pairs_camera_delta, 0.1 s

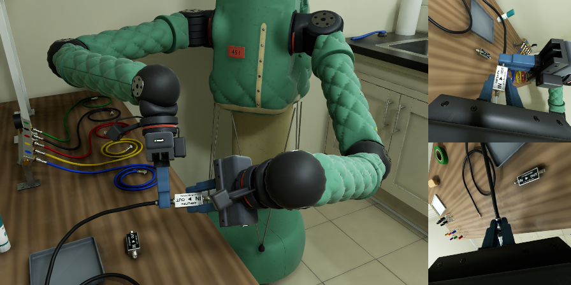R -90 106 680, 8 100 -6, -10 7 99, 10. L -35 103 678, -74 23 64, -10 -97 24, 24. Camera 534, -1 -89 -45

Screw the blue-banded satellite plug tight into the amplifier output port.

R: position x=+0 y=+0 z=-1 rotation rx=+8.3 ry=-0.8 rz=+1.3 grip=-10 | L: position x=+0 y=-2 z=+1 rotation rx=-16.5 ry=+2.0 rz=-2.3 grip=-24
